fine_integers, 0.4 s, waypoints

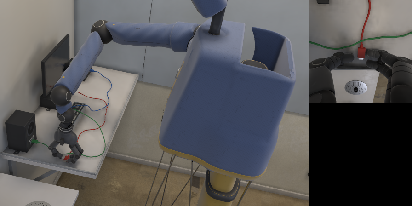R 615 58 14, 0 5 -100, -100 -4 0, 31, tips 0 -28 159, 15 26 160, -15 26 160. Base. Camera 25 1228 1289, 14 -81 -57, -96 -25 13
61499,5820,1382,-22463,21484,538,3146,0,-2802,15880,1517,2574,15995,-1517,2613,15981,0,0,0

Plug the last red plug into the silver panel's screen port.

61520,3901,177,-22442,21462,565,3178,0,-2871,15873,1517,2565,16003,-1517,2660,15983,9,2,2
